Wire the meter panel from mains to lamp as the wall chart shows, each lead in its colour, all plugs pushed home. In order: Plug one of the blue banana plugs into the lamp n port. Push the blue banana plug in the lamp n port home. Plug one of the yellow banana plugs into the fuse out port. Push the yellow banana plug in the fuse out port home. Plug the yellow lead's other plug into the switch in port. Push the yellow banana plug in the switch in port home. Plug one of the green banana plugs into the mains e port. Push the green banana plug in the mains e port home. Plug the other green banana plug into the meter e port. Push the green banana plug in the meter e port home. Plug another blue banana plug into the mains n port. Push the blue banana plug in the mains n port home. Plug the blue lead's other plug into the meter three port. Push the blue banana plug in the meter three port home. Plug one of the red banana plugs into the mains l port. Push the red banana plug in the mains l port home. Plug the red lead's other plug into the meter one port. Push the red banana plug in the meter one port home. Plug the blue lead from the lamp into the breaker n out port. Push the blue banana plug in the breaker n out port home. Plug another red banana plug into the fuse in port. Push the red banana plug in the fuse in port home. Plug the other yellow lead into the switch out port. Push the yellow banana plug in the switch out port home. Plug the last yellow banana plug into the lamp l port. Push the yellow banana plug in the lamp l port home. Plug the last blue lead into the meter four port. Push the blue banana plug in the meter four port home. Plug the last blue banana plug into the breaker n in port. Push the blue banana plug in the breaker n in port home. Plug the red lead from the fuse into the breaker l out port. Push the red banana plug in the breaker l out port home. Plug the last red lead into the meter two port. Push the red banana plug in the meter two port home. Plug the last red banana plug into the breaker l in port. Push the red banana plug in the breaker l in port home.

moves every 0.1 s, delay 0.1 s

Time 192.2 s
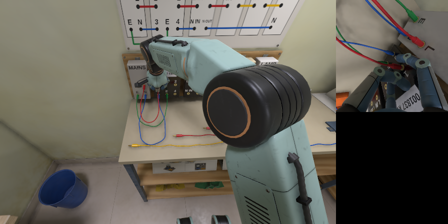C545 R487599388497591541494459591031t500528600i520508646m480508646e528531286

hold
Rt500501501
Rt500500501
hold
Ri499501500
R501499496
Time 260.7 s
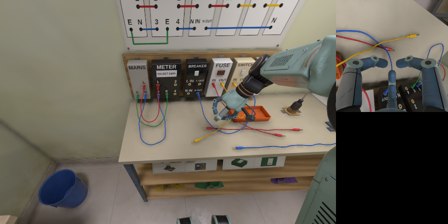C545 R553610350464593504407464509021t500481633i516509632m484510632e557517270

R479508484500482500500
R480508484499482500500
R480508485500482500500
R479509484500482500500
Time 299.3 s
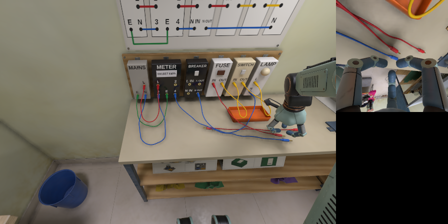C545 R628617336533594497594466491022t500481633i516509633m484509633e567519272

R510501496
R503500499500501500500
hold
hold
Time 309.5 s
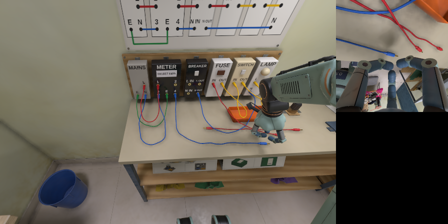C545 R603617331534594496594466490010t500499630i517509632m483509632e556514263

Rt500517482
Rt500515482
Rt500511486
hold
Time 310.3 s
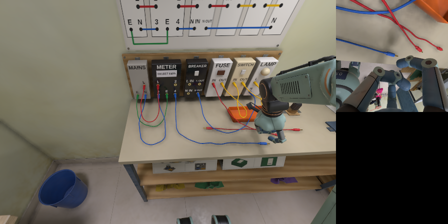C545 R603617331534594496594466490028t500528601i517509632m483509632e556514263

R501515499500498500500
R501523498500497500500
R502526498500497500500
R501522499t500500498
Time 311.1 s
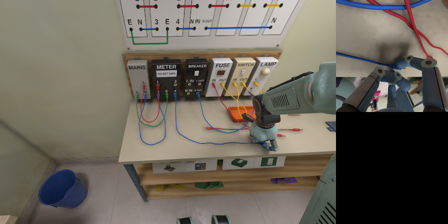C545 R603632330534594497594466495028t500528600i517509632m483509632e559517270

R500501500t500500501
hold
Rt500500502
Ri492496502m508496502
Rm508496501
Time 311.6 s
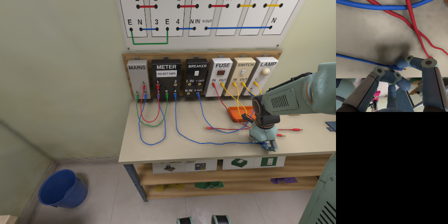C545 R603632330534594498594466495028t500528601i517509632m483509632e559517270

Rt500500498i487493490m513493490
Ri487492489m513492489
Ri488494491m512495491
Ri488498494m512499494
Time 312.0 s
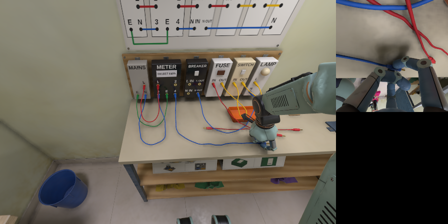C545 R603632330534594498594466495018t500528601i511503631m489503631e559517270

hold
Rt500500501
Rt500500502
hold
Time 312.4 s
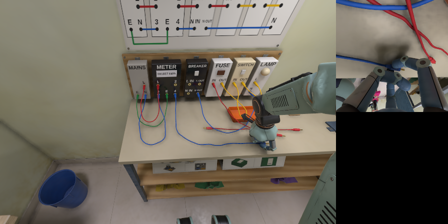C545 R603632330534594498594466495018t500528601i511502632m489502632e559517270

hold
R500489500
R498479501500499500500
R491473506501494500500
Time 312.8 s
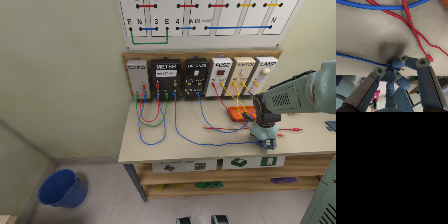C545 R603627331534594498594466495018t500528602i511502632m489502632e558515267

R482474511500488500500
R475483514500485501500
R472493516500483501500
R471498517500482501500
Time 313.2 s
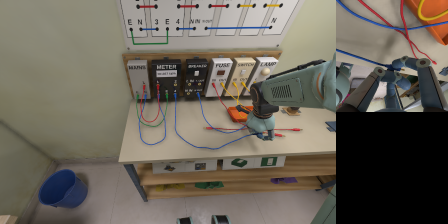C545 R593619337533594506593467516018t500528602i511502632m489502632e554513262

R471499516500482501500
R470498515500482501500
R470498514499483502500
R470498514499482502500
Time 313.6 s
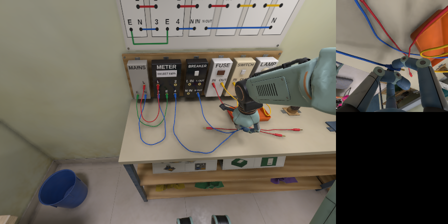C545 R581619343530595513587467538018t500528602i511502632m489502632e553513262

R470498513500482501500
R470498513500482501500
R469498513500482502500
R469498514500482502500
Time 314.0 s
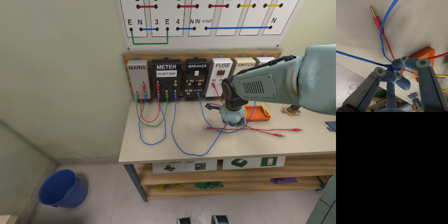C545 R567618349524595519573469561018t500528602i511502632m489502632e551513263

R470498514499482501500
R470498514499482501500
R469498514500482501500
R470498513500482501500
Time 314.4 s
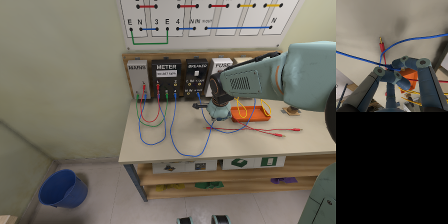C545 R552617356516596525551470581018t500528602i511502632m489502632e549514265

R470498514499482501500
R470498515499483501500
R471499515499482501500
R474499516500482501500
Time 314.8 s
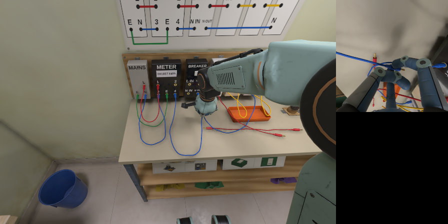C545 R540616362510596526531472591018t500528602i511502632m489502632e547516269

R477498518500482501500
R482498524499482501500
R489500529499483501500
R494500534500487501500
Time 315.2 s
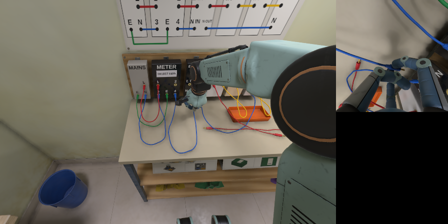C545 R530615373501597526502474596018t500528602i511502632m489502632e545522278

R497500535500492500500
R498500528
R499500518501499500500
R500500509
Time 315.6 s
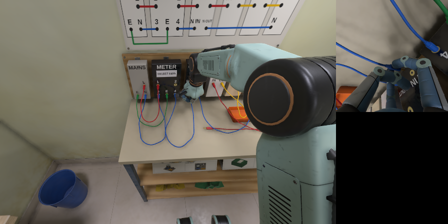C545 R529615385499597526495474596018t500528602i511502632m489502632e544529287

hold
hold
hold
hold
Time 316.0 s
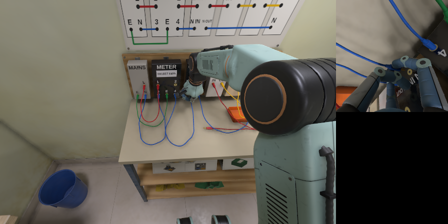C545 R529616386499596526495474596018t500528602i511502632m489502632e544529288

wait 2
R499498503500501500500
R498496507499502500500
R498498507
R499500505
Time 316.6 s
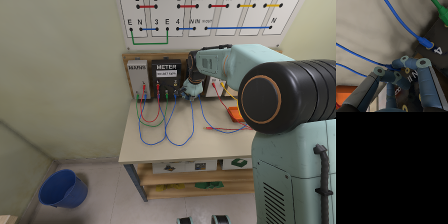C545 R528615388499597526496474597018t500528602i511502632m489502632e543531289

R500500503
R500500503
R500500504
R500500504501500500500
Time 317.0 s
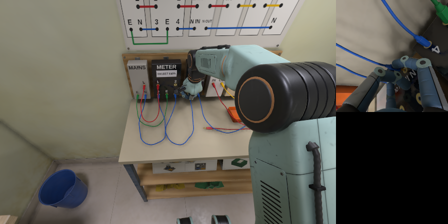C545 R528615390499597526496474597018t500528602i511502632m489502632e543532291

R499500505506500500500
R499500506510499501500
R500499508510499501500
R500500508508500500500
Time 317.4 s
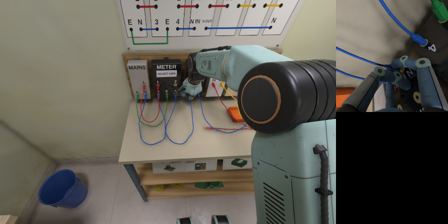C545 R528615392498594535496465594018t500528602i511500631m489500631e543530289

R500500504505500500500
R500499499
hold
R500500499
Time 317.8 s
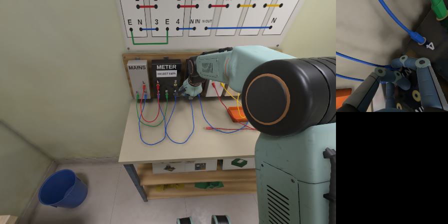C545 R528615393498591540496460591018t500528602i511500631m489501631e543528287

hold
hold
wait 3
Ri512507505m488507505
Ri513512508m487512508
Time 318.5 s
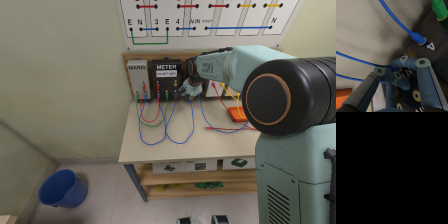C545 R528615393498592540496460591018t500528602i511501632m489501632e543528287

Ri512514508m488514508
Rt500500498i500504504m500504504
Ri493497502m508497502
Ri493495502m508496502
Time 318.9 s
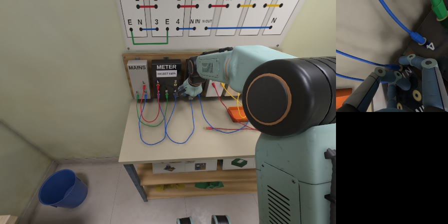C545 R528614393498591540496459591032t500528601i519511640m481511640e544528287

Ri496497503m507495502
Ri498499503m503498503
Rt500500501i500500503m500500503
Rt500500502i501501503m497502504
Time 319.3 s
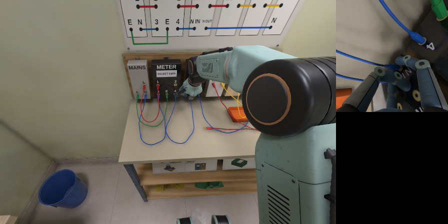C545 R528614393498591540496460591027t500528601i516509645m485508645e544528287

hold
hold
R500498494
R501496488
R501495485500499500500
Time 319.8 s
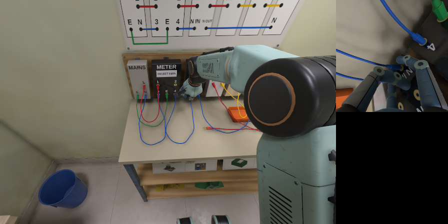C545 R528614390498591540496460591029t500528602i517510646m483509646e544526284

R500496486
R500497492
hold
hold
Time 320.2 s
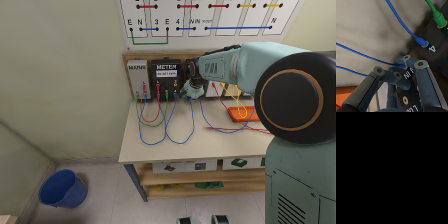C545 R528612386498591540495460591029t500528602i517510646m483509646e544524281

R500500500
Ri492495500m508496500
Ri484491491m516491491
Ri484491491m516491491
Ri485491489m516491489
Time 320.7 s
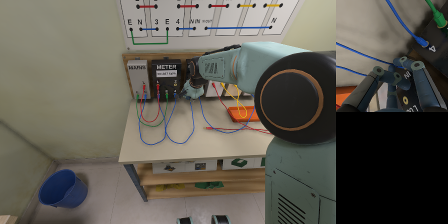C545 R528612386498591540495460591016t500528602i509504643m491504644e544524281

Ri484493489m516493489
hold
Ri484496490m516496490
hold
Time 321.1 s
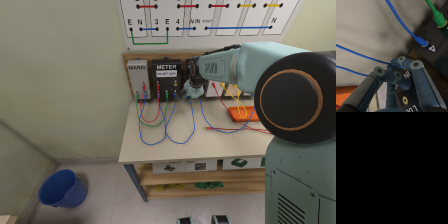C545 R528612387498591540495460591014t500528602i508501642m492501642e544524281

Rt500500498
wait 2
R500500503
R499500507
R499501512
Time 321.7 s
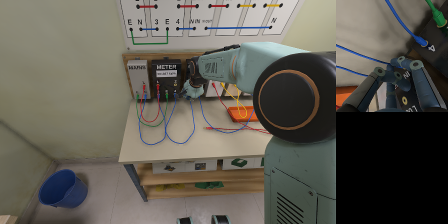C545 R528612388498592540495460591014t500528600i508499641m492499641e544525283

R499501516
R499500517
R499501516
R499502512t500500502
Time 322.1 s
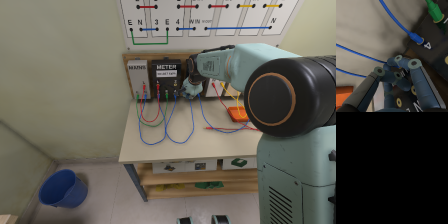C545 R528612393498592539495461592020t500528600i508490637m492490637e543528287

R499502509t500500499
hold
Rt500500499
hold
R499502509t500500501
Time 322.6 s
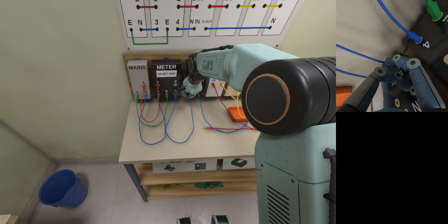C545 R528612393498592540495460592021t500528600i507488636m492488637e543529288

R499502510
hold
hold
R500502501
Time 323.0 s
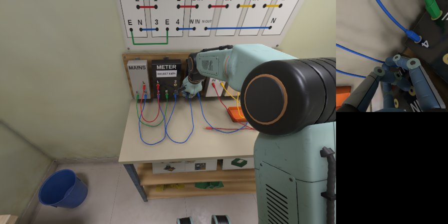C545 R528612394498592540495460592021t500528600i507489637m492488637e543529288

R500502496
R500502496
hold
hold
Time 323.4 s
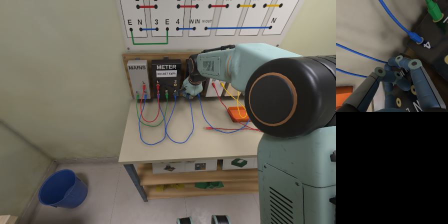C545 R528612392498592540495460591015t500528601i508495639m493495639e544527286

hold
Ri510506502m490506502
Rt500500501i509505501m491505501
Ri509505500m491505500
Rt500500501i511506502m490506501
Rt500500501i507507504m492507504
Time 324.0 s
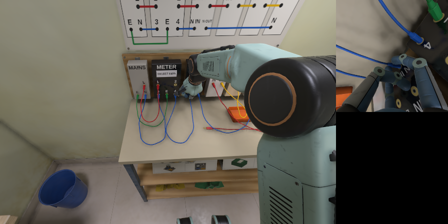C545 R528613392498592540495460591023t500528601i515499640m485499640e544527286

Ri500506505m499507505
Rt500500498i496504503m504505503
Ri496503503m504503503
Ri498502502m503502502
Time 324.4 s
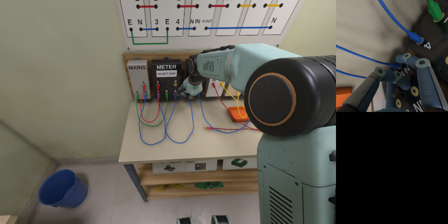C545 R528613392498592540495460591029t500528601i518507645m482508645e544527286

hold
Rt500500501
Ri499501500
R500499499t500490514i497499491m503499491
R500494493t500463529i501501489m499501489
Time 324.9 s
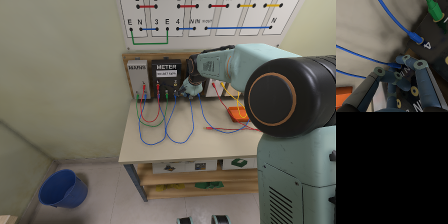C545 R528613392498592540495460591028t500528601i517509647m483509646e544527286

R502489485500501500500t500459528i502501490m498501490
R509486476500505500500i502501494m498501494
R516487470500509500500t500483507
R522494471499514500500
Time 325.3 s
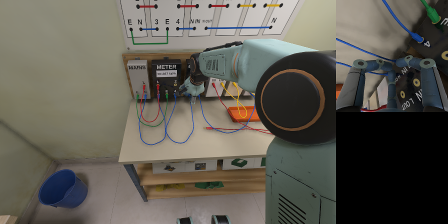C545 R530609386499591541498459591016t500489631i516509634m484509634e545523279

R526500475499517500500t500496500
R529503478499519500500
R530504478498519500500
R530504481498518500500
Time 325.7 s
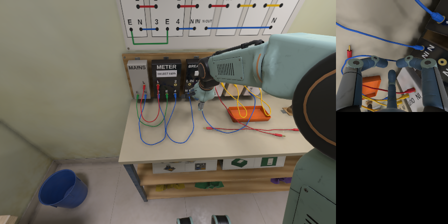C545 R543608373510592539524460589021t500481633i516509633m484509633e548516269

R532503483499519499500
R532503484499519499500
R533504485499519500500
R534504487499518500500
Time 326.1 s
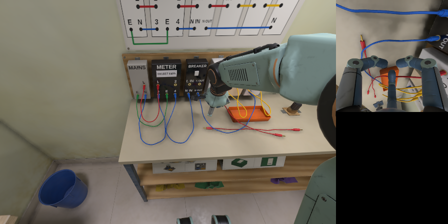C545 R555609366519592534545461580021t500481632i516509633m484509633e549515266

R535504488499518500500
R534504489499518500500
R534504489499519500500
R534504489499519500500
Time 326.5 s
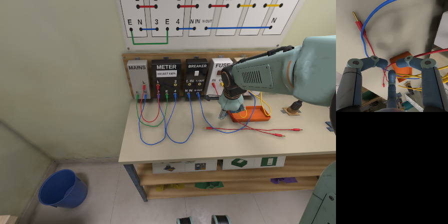C545 R573611359527593526568463563021t500481632i516509633m484509633e552514266

R535504489499519500500
R535504489499518500500
R535503489500518500500
R535504489500519500500
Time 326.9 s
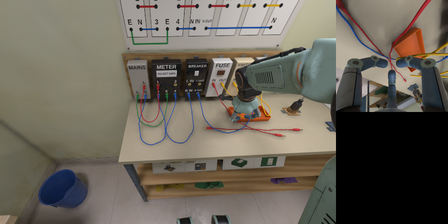C545 R586613355532593517582464544021t500481632i516509633m484509633e554515267

R535504489499519500500
R534504490499518500500
R534504489500518500500
R535504489500518500500
